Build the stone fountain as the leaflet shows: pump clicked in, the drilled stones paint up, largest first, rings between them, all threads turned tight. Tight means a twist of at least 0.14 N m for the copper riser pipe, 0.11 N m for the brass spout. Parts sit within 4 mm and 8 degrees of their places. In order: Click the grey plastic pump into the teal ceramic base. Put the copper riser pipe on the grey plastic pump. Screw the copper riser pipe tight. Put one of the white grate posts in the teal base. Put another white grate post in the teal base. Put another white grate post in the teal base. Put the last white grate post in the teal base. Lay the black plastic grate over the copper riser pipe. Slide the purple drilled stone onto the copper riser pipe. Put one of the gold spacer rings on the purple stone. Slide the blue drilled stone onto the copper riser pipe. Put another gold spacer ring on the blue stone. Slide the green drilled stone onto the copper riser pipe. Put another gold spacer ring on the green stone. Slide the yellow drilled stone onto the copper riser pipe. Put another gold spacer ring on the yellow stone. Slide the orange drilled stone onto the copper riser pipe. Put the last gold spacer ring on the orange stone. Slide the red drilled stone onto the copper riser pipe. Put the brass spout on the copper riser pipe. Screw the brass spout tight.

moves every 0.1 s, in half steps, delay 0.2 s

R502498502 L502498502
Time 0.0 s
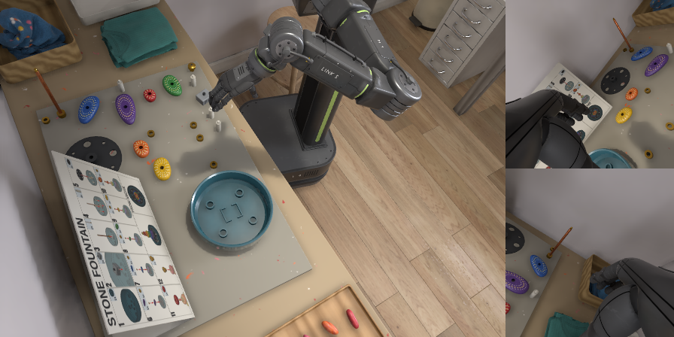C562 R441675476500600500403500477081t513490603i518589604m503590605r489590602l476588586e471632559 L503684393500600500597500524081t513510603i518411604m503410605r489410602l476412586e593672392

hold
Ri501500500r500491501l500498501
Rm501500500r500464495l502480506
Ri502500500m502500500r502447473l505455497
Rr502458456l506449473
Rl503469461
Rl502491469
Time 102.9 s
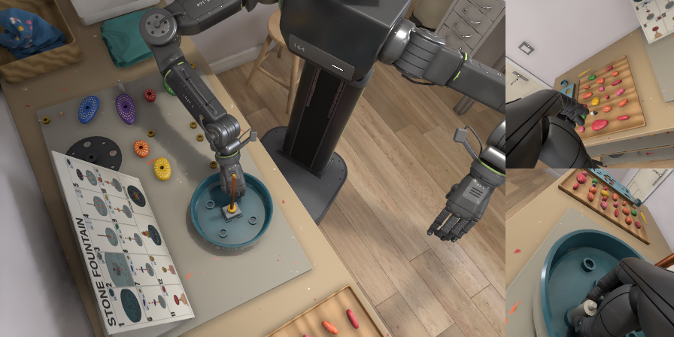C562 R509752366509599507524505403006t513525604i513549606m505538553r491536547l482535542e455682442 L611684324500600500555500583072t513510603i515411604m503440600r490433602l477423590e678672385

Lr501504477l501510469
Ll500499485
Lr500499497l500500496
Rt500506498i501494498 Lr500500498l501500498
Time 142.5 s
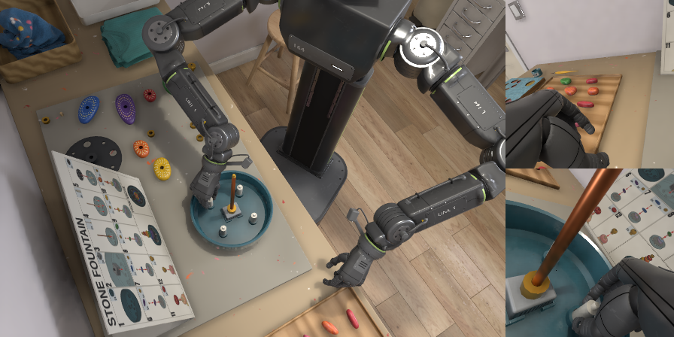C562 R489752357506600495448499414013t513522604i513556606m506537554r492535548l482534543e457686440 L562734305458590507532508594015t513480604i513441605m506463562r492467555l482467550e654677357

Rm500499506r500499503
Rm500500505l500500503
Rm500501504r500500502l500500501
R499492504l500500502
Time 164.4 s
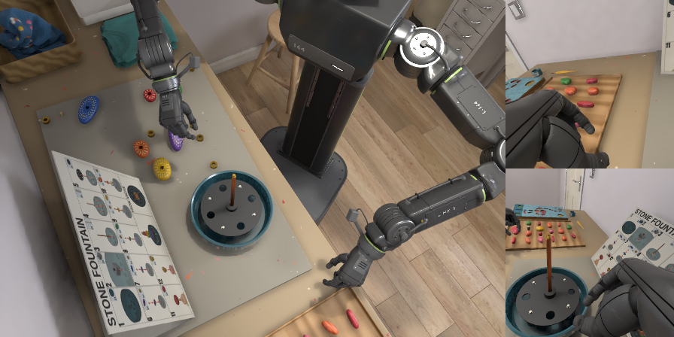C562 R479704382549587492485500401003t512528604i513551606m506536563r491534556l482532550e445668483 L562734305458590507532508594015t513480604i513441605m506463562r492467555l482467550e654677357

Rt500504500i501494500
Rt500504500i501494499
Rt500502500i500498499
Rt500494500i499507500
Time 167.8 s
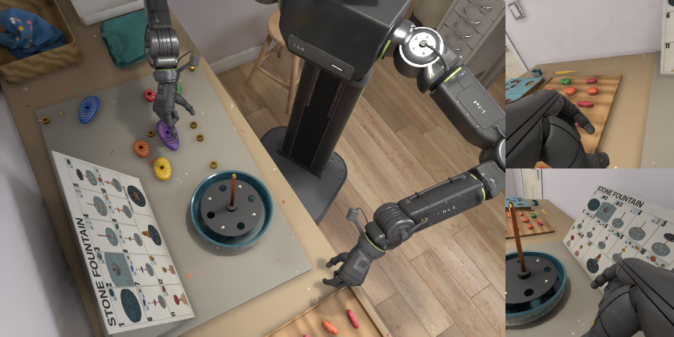C562 R468718399542587475449500414051t513496604i513583605m506536563r491534556l482532550e451669506 L562734305458590507532508594015t513480604i513441605m506463562r492467555l482467550e654677357

R439592600500566500500
R441598589498562500500
R450602570498554500500
R466592540498542500500
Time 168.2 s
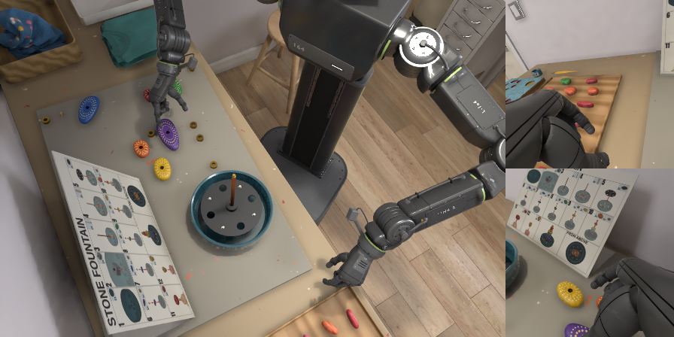C562 R458733415530587462421501439051t513496604i513583605m506536563r491534556l482532550e456667516 L562734305458590507532508594015t513480604i513441605m506463562r492467555l482467550e654677357

R482576514498528502500
R494548501498516502500
R500526498
hold
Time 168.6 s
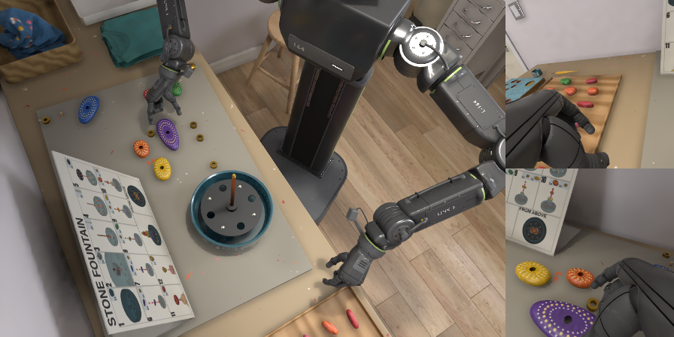C562 R452747421521587455409500458051t513496604i513583605m506536563r491534556l482532550e454671513 L562734305458590507532508594015t513480604i513441605m506463562r492467555l482467550e654677357

hold
hold
hold
hold
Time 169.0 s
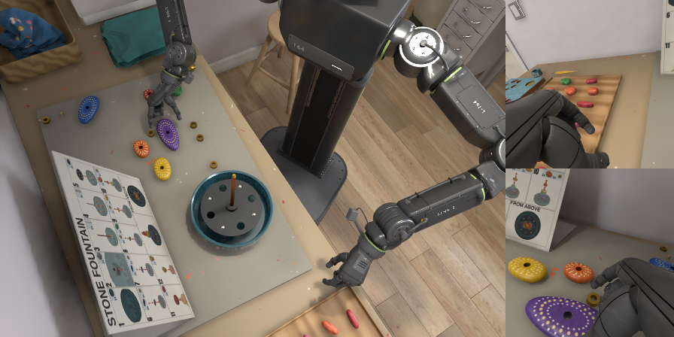C562 R452749420520587454408500460051t513496604i513583605m506536563r491534556l482532550e454671512 L562734305458590507532508594015t513480604i513441605m506463562r492467555l482467550e654677357

R503508496
R503518492
R506530487
R509538481502500500500t500503500i500496500
R509538481t500505500i500494500
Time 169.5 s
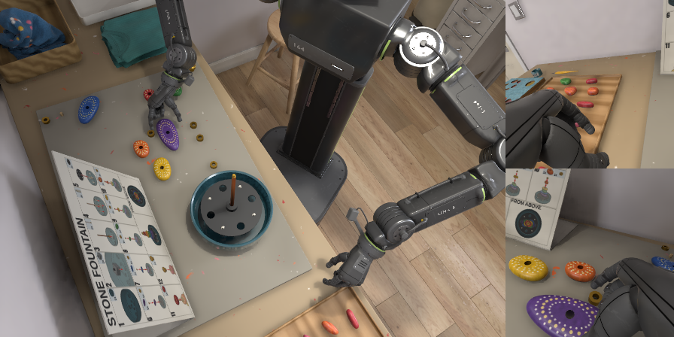C562 R452752419520587454408500460051t513496604i513583605m506536563r491534556l482532550e453673510 L562734305458590507532508594015t513480604i513441605m506463562r492467555l482467550e654677357

R508532483t500505500i500494500
R505522491500500500500t500505500i500494500
R505510495t500505500i500494500
Rt500505500i500494500
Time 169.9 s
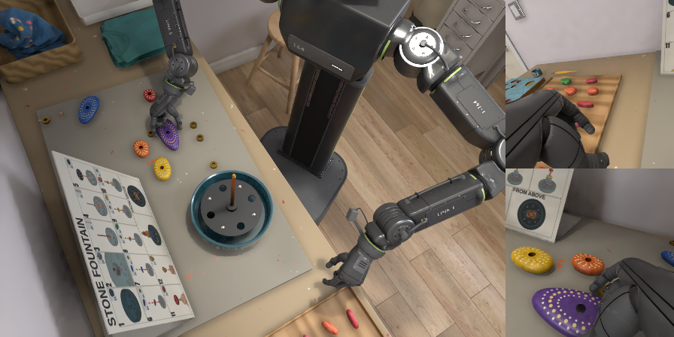C562 R453758416520587455408500460042t513502604i513575605m506536563r491534556l482532550e451677505 L562734305458590507532508594015t513480604i513441605m506463562r492467555l482467550e654677357

Rt500504500i500499500
Rt500504500
Rt500504500
Rt500506500i500491500m500500499r500500499
Rt501513499i502482499m500500497r500500498l501501498
Rt501520498i502476497r500500497
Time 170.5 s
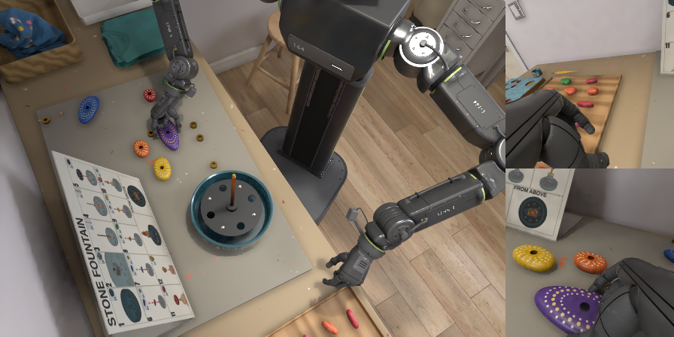C562 R454758416520587455408500460034t513507604i512572605m506536562r491534555l482532550e451677505 L562734305458590507532508594015t513480604i513441605m506463562r492467555l482467550e654677357

Rm500500497l501501498
Rt501522497i502477496m500500497r500500498l501500498
Rr500500498
Rm500500497r500500498l500500498
Rr500500498l500500498
hold
Rm500500498r500500498l500501498
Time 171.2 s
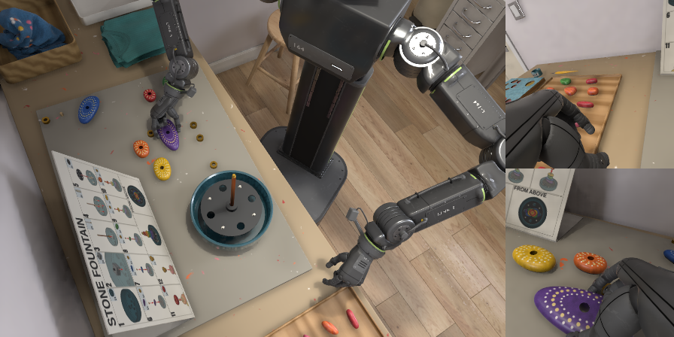C562 R453758416520587455408500460033t513508605i513571605m506537556r492534550l482533545e451677505 L562734305458590507532508594015t513480604i513441605m506463562r492467555l482467550e654677357

R502496502
R502480500500498500500
R507456497500492500500m500501498r500501499l500501499
R517422482500478500500
R531394468500464500500
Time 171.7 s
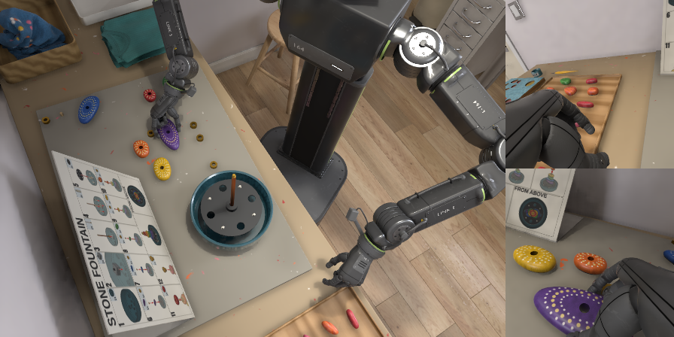C562 R454756416520587455409500459033t512508605i513570605m506537554r492534549l482534543e452676506 L562734305458590507532508594015t513480604i513441605m506463562r492467555l482467550e654677357

R548376446498452500500
R563368428498442500500t503522497r500501499
R573370413498434500500e481482461
R578374404498428500500e473480434
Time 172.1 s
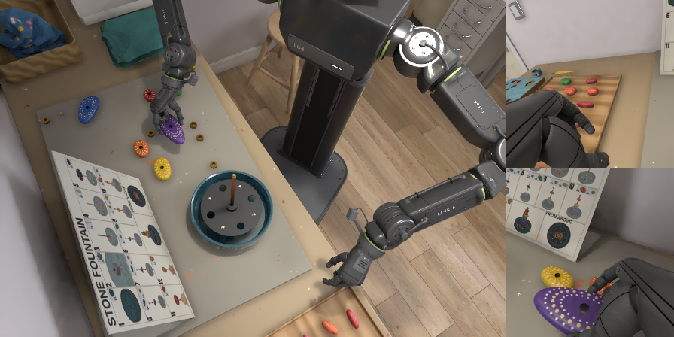C562 R462736407532587462423501437033t512508605i513570605m506538553r492535548l482535543e452672508 L562734305458590507532508594015t513480604i513441605m506463562r492467555l482467550e654677357

R581380396498426500500
R582386394498426500500
R582392393498426500500
R582396391498426500500
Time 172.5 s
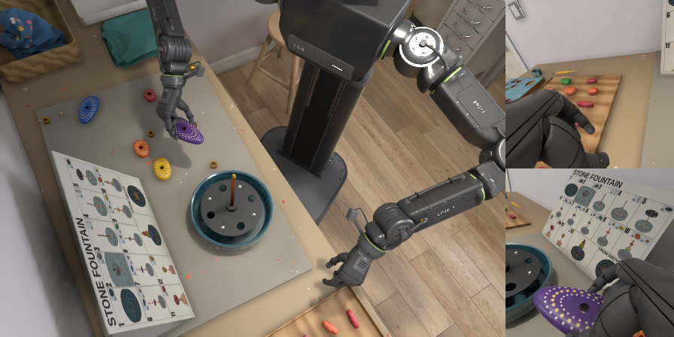C562 R473720393543587475449501414033t513508605i513570605m506538553r492535547l482535543e447669496 L562734305458590507532508594015t513480604i513441605m506463562r492467555l482467550e654677357

R583398389498426500500
R585402389498426498500
R585410389498426498500
R587416389498426498500
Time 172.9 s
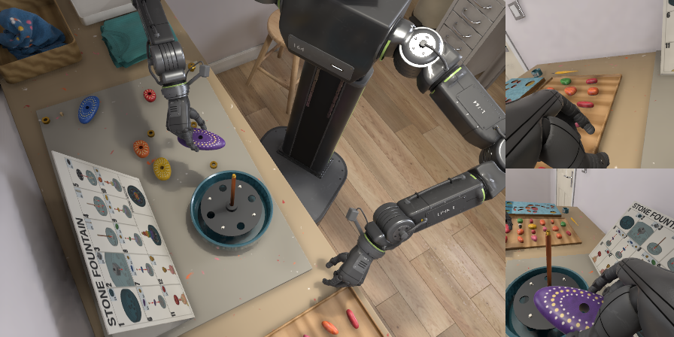C562 R487703374549587497492501400033t513508605i513570605m506538553r492535547l482535543e445664474 L562734305458590507532508594015t513480604i513441605m506463562r492467555l482467550e654677357

R584432391498428500500
R579448398498432500500
R562480422498446498500
R542504449498460498500e548514408
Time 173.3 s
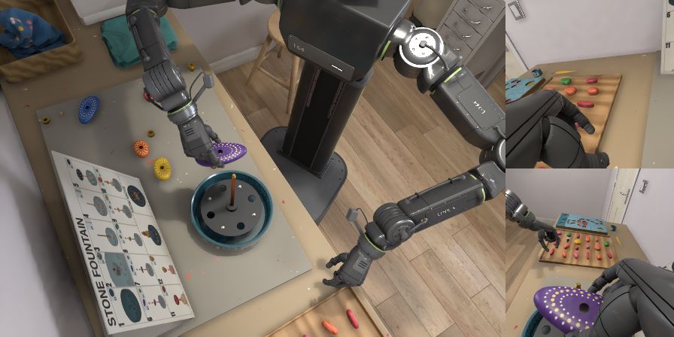C562 R499693356547587517531501405033t513508605i513570605m506538553r492535547l482535543e451663446 L562734305458590507532508594015t513480604i513441605m506463562r492467555l482467550e654677357

R522514475e527510449
R509510491498488500500
hold
hold
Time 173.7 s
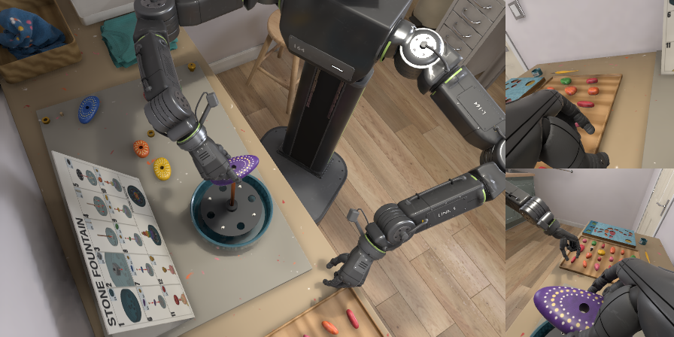C562 R503694352545586523544501410033t513508605i513570605m506538553r492535547l482535543e457665435 L562734305458590507532508594015t513480604i513441605m506463562r492467555l482467550e654677357

hold
hold
R500504502498502500500
R500510502
R498516502
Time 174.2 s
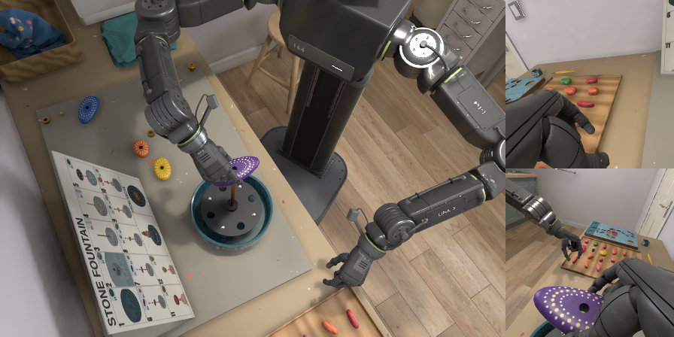C562 R504695351545587523544501410033t513508605i513570605m506538553r492535547l482535543e457665434 L562734305458590507532508594015t513480604i513441605m506463562r492467555l482467550e654677357

R498522502
R499528504
R499536504500498500500
R499554504
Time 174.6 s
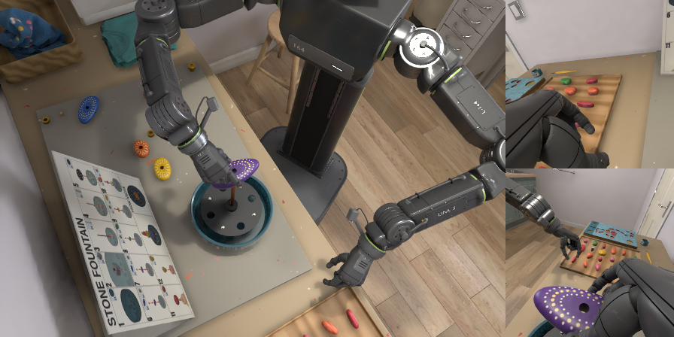C562 R503698351545587522544500410033t513508605i513570605m506538553r492535547l482535543e457667435 L562734305458590507532508594015t513480604i513441605m506463562r492467555l482467550e654677357

R500574502500496500500
R500592502e509546495
R499604504498496500500e511552492
R499610504498496502500e513552494
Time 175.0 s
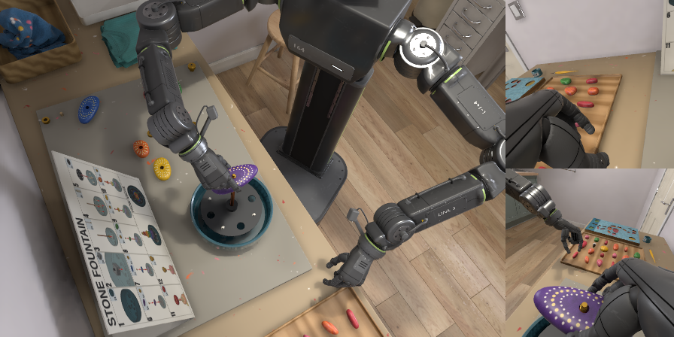C562 R503707351545587523545500411033t513508605i513570605m506538553r492535547l482535543e458673434 L562734305458590507532508594015t513480604i513441605m506463562r492467555l482467550e654677357

R501612504498496502500e518558490
R499610504500496502500e522558489
R499602504500496500500e524556489
R499584504500496500500e522544487
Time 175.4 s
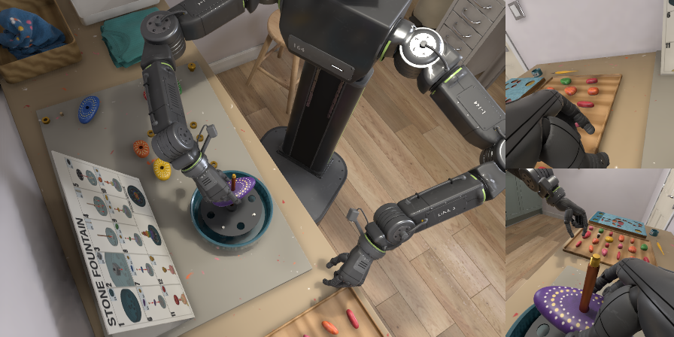C562 R503725351544587523547500412033t513508605i513570605m506538553r492535547l482535543e460682434 L562734305458590507532508594015t513480604i513441605m506463562r492467555l482467550e654677357

R499564504500496500500t501517498i501483498r500501500
R502538502t500506500i500494500r500501500
Rt500499500i500501500r500499500
R499504504t500499500r500499500
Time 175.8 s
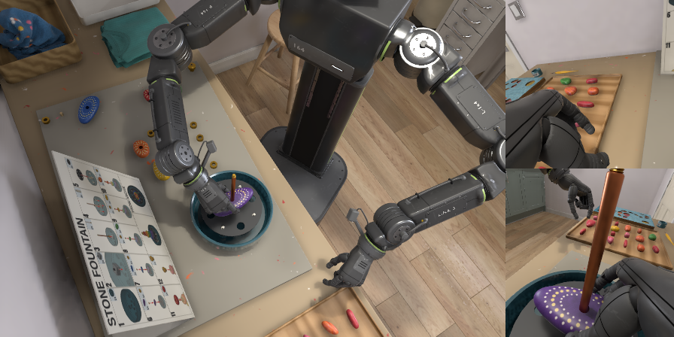C562 R503738351544587525549500413034t513508605i513570605m506538553r492536547l482535543e463688432 L562734305458590507532508594015t513480604i513441605m506463562r492467555l482467550e654677357

Rt500499500i500502500
Rt500498500i500502500
Rt500495500i500505500m500500502r500500501l500499501
Rt500493500i500507500m500499505r500498502
Rm500500505r500499505l500499504
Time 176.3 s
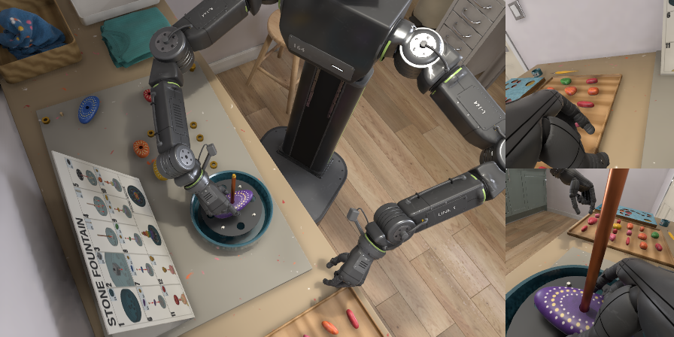C562 R503740351543587525550500413040t513504605i513575605m506538553r492535548l482535543e463688432 L562734305458590507532508594015t513480604i513441605m506463562r492467555l482467550e654677357

R500498502498502500500m500500505
Rm500500505r500500503 Lt500504501i500495501
Rr500500502l501499503 Lt499513502i499486502
R499500504500500500500r500500503l501499503 Lt500522501i500477500
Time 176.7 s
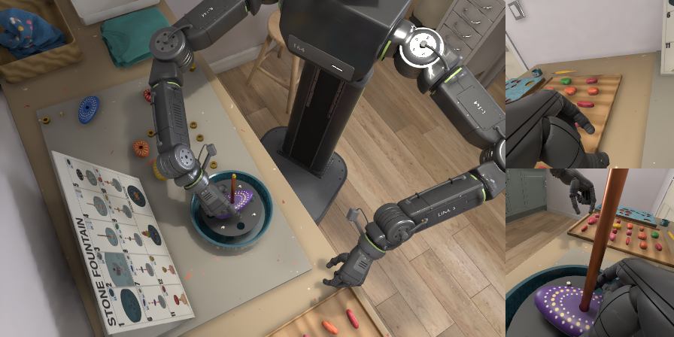C562 R503740351543587524549500413048t513498605i513580605m506537560r492534552l482534547e463688432 L562734305458590507532508594017t513481605i512440606m506463562r492467555l482467550e654677357

Rr500500502l500500501 Lt500525498i501477497
Rl500500501 Lt500518497i501485497
Rm500500501r500500501l500500501
Li500497499
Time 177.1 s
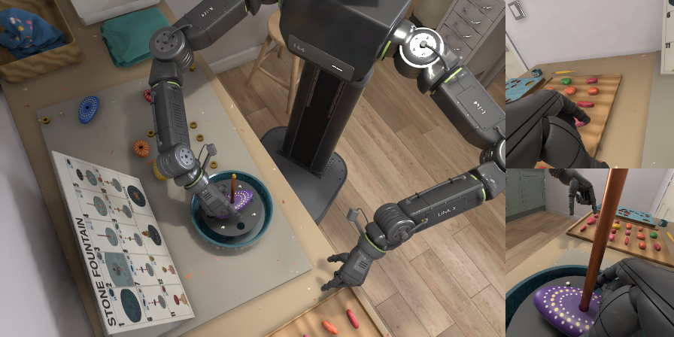C562 R503740351543587524549500413048t513498605i513580605m506537562r492534555l482533549e463688432 L562734305458590507532508594056t513507604i513414605m505463562r492467555l482467550e654677357

hold
R498496502 L497498506t500498501i500507502
R488488496 L487500522t501493501i500512496
R477476493500502500500 L471500546500502500500t501490498i500515490
